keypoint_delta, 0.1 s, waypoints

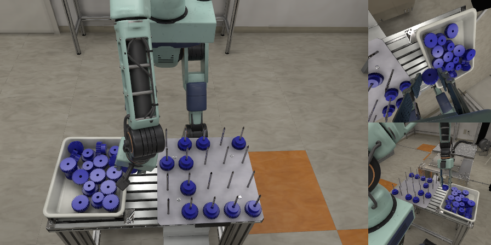R -126 757 461, -24 92 32, -96 -26 3, 49. Base. Camera 871, 3 76 64, 100 -4 0

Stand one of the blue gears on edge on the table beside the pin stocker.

R522543459526472553541502535 B500500500
